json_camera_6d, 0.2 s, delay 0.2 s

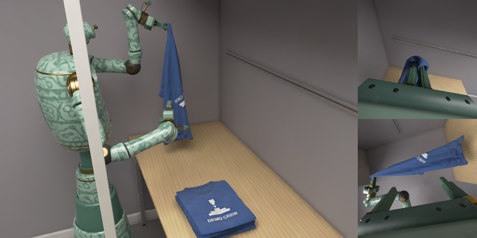R -43 -26 1644, 4 -41 91, 4 91 41, 110. L -69 -500 1797, 88 24 40, 29 38 -88, 6. Base. Camera 1072, -4 -91 -41
{"right": {"position": [-0.043, -0.026, 1.644], "rotation": [0.999, -0.019, -0.051, 0.038, 0.912, 0.409], "gripper": 0.110}, "left": {"position": [-0.069, -0.500, 1.797], "rotation": [0.365, -0.893, -0.264, 0.294, 0.379, -0.877], "gripper": 0.006}, "base": [0.000, 0.000, 0.000]}

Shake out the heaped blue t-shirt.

{"right": {"position": [-0.043, -0.026, 1.644], "rotation": [0.999, -0.020, -0.050, 0.039, 0.912, 0.408], "gripper": 0.110}, "left": {"position": [-0.073, -0.589, 1.758], "rotation": [0.227, -0.921, -0.316, 0.297, 0.374, -0.879], "gripper": 0.007}, "base": [0.000, 0.000, -0.001]}
